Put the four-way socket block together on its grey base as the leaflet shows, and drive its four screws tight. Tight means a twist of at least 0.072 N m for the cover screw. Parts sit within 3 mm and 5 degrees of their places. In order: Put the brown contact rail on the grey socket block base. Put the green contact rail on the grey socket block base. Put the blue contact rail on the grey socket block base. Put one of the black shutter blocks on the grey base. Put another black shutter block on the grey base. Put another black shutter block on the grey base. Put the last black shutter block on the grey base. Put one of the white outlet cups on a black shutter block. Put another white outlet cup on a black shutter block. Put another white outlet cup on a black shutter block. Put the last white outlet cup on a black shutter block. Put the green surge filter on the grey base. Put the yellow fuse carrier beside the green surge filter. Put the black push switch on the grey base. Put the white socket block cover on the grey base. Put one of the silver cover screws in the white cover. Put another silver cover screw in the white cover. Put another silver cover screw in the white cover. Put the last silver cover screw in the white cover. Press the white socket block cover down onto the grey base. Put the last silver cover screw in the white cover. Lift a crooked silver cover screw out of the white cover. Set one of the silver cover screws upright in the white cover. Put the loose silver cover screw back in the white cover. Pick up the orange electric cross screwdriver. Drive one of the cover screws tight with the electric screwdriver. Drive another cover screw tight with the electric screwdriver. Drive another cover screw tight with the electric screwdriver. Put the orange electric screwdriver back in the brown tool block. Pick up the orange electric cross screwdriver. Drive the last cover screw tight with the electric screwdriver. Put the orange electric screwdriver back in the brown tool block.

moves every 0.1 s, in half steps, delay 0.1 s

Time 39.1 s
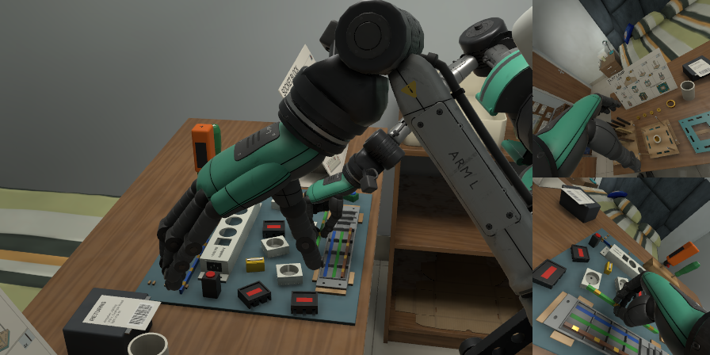C527 R525675527493600502403493522000t515539624i523555626m506555625r490543556l478542551e611592568 L491579365500600500600500500096t515512623i521394624m504394625r487393622l472396602e562589327

R536552501t501512496i499493497
R510540500
hold
hold
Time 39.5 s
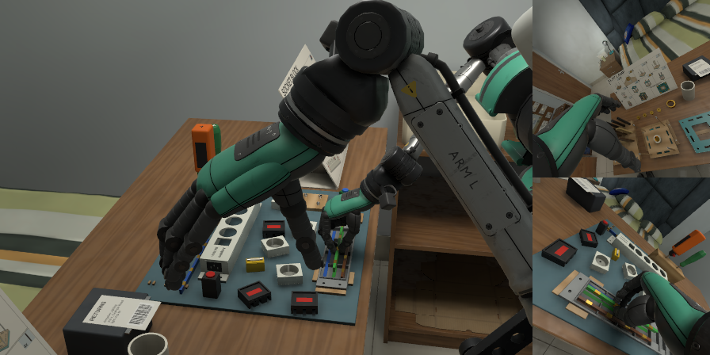C527 R532684528494600501403494522000t515539624i523554625m506554625r490543556l478542551e614592568 L490580366500600500600500500096t515512623i521394624m504394625r487393622l472396602e562590327

hold
hold
R500500500
R500502500
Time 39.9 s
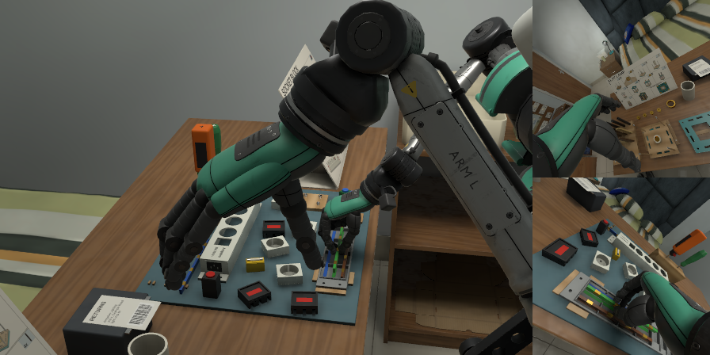C527 R532684527494600501403494522000t515539624i523554625m506554625r490543556l478542551e614592568 L491579365500600500600500500096t515512623i521394624m504394625r487393622l472396602e562589327

R496504499
R494506501
R494506501
R500506500
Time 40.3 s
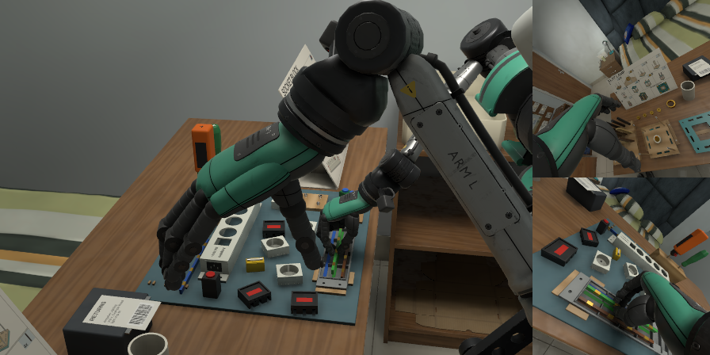C527 R531685528494600502403494522000t515539624i523554625m506554625r490543556l478542551e613593568 L490580365500600500600500500096t515512623i521394624m504394625r487393622l472396602e562590327

R501506498
R504504498
R506502499
R506500499
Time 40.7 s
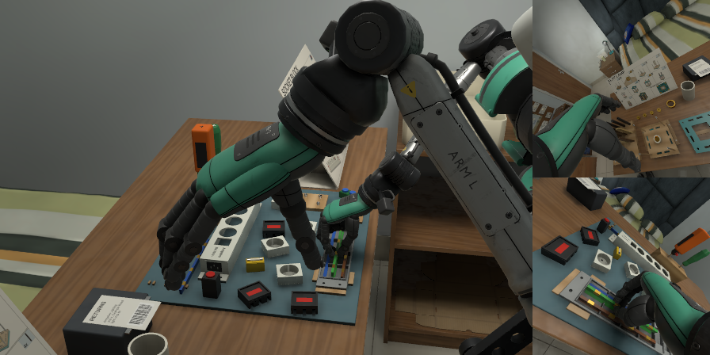C527 R531686527494600502403494522000t515539624i523554625m506554625r490543556l478542551e612593568 L490580365500600500600500500096t515512623i521394624m504394625r487393622l472396602e562590327

R503502500
R500502500
R498504499
R498504499
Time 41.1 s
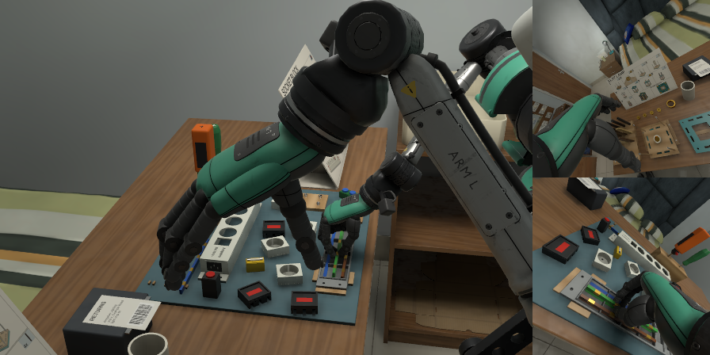C527 R531686527494600502403494522000t515539624i523554625m506554625r490543556l478542551e612593568 L490580365500600500600500500096t515512623i521394624m504394625r487393622l472396602e562589327

hold
hold
hold
Rt500507498i500497499m500496498
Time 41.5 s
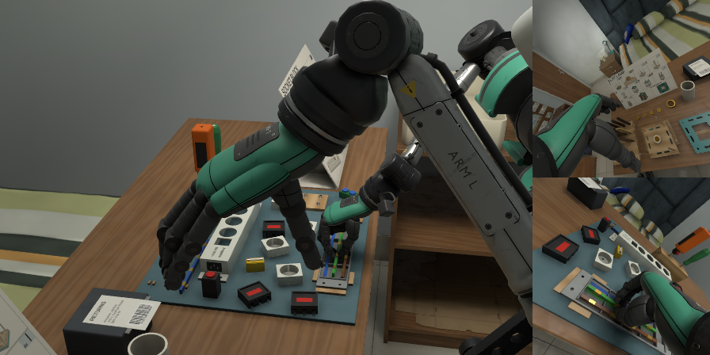C527 R531687527494600501403494522000t515539624i523554625m506555625r490543556l478542551e612593568 L490580366500600500600500500096t515512623i521394624m504394625r487393622l472396602e562590327

R499498502t500501500i500499500m500499500
Rt500499500i500501500m500501500
Rt500499500i499502500m500502500
Rt500498500i500502500m500502500
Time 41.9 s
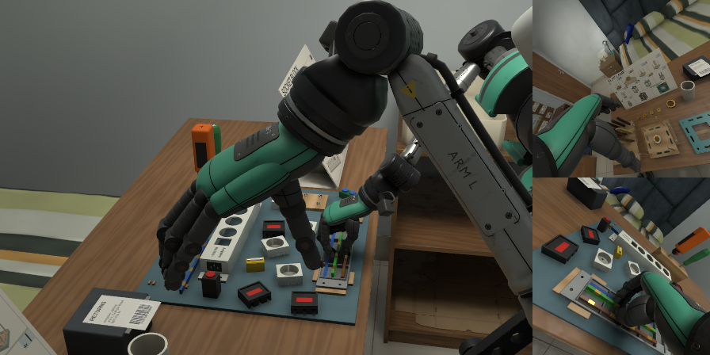C527 R531687527494600501403494522003t515538624i524556625m506556626r490543556l478542551e612593568 L490580365500600500600500500096t515512623i521394624m504394625r487393622l472396602e562590327

Rt500497500i500502500m500503500
Rt500495500i500503500
Rt500495500
Rt500495500m500501500
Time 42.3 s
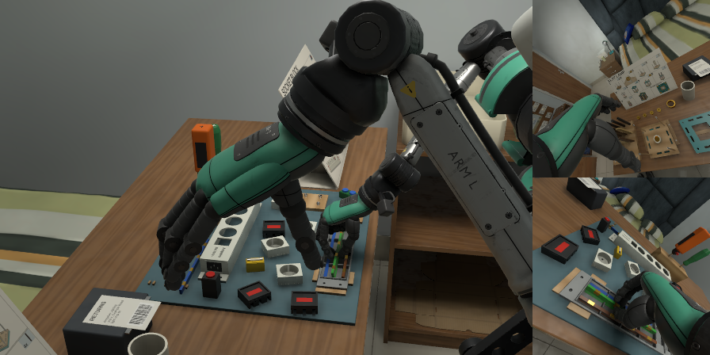C527 R531687527494600502403494522007t515536624i523559625m506559626r490543556l478542551e612593568 L490580365500600500600500500096t515512623i521394624m504394625r487393622l472396602e562589327

hold
R501498498t499495501
R500496500t499495501
R500490500t499494502
R503484500
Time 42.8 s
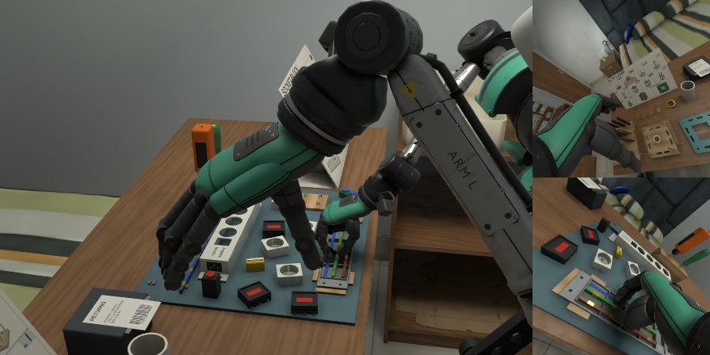C527 R531687527494600502403494522009t515535623i523560625m506560626r490543556l478542551e612593568 L490580366500600500600500500096t515512623i521394624m504394625r487393622l472396602e562590327

R504480498
R504476498
R502478501t501501500m500501500r500499502l500499501
R500488500t501503500r500497503l501497503
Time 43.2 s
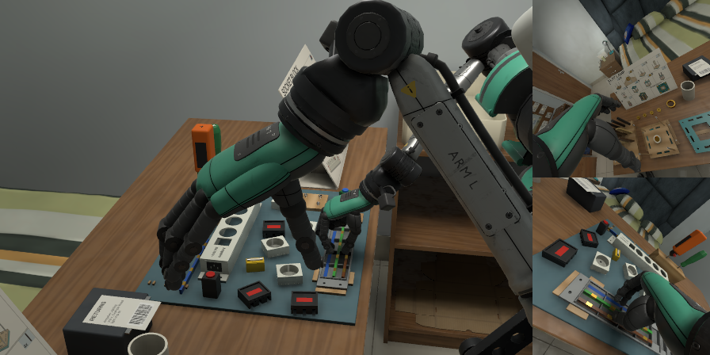C527 R531683527494600502403494522014t514530625i523560625m506560626r490543556l478542551e614592568 L490580365500600500600500500096t515512623i521394624m504394625r487393622l472396602e562590327

Rr500499505l501498505
Rr500499504
Rl500500502
Rr500500502l500501503
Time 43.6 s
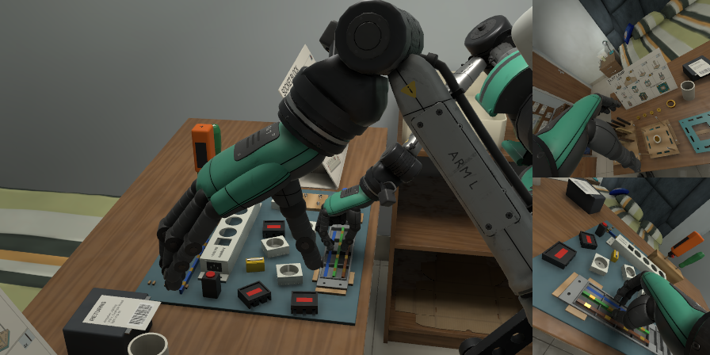C527 R531681527494600502403494522012t515533625i523560625m506561626r490541561l479539555e615591568 L490580365500600500600500500096t515512623i521394624m504394625r487393622l472396602e562590327

Rr500500502 B500493493
Rr500500502l500500502 B500481479
Rr500500502l500500501 B500468463
Rr500500502 B499459452
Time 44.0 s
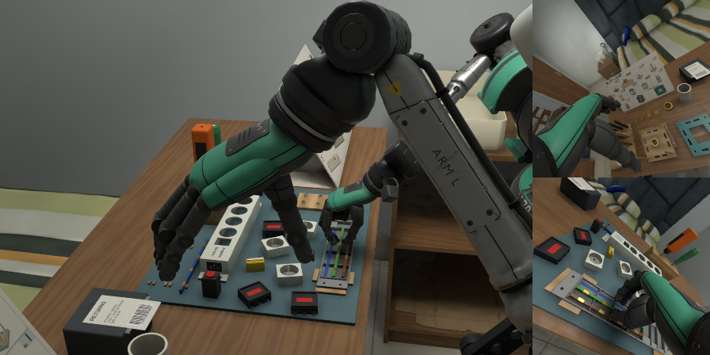C527 R535681533494600503404494526012t515533625i523560625m506561626r490541564l478540558e618591571 L488580372500600501600500496096t515512623i521394624m504394625r487393622l472396602e560590331

Rr500500502l501500501 B499453447
Ri501501500 B499455449
B499462457
B499475470
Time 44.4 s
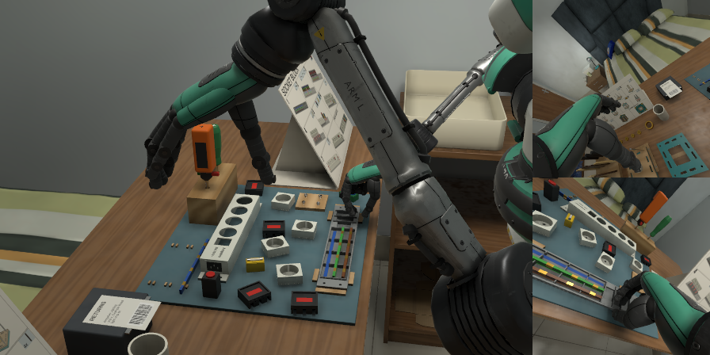C527 R549682564495600502408494539012t515533625i524560625m506561626r490541566l479540559e636591587 L481579413500600499598500482096t515512623i521394624m504394625r487393622l472396602e546590357

R501494489502500501500l500499500 B500488486
hold
hold
hold
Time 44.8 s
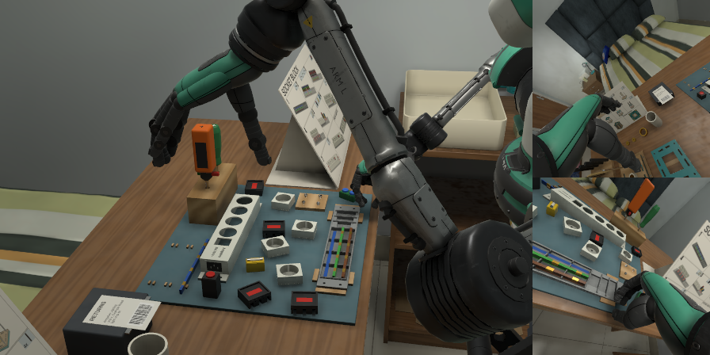C527 R555681570494600503410494543012t515533625i524561625m506561626r490541566l479539559e645591592 L480579420500600500598500479096t515512623i521394624m504394625r487393622l472396602e542589367

hold
hold
hold
hold
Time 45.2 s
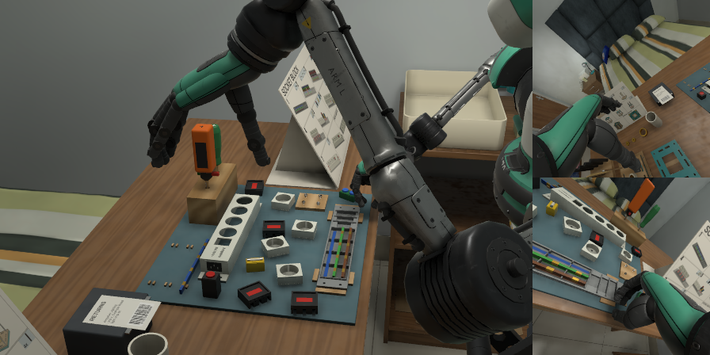C527 R555682570494600503410494543012t515533625i524561625m506561626r490541566l479539559e645591592 L480579421500600500598500478096t515512623i521394624m504394625r487393622l472396602e542590367

hold
E510502
E535508
E565515
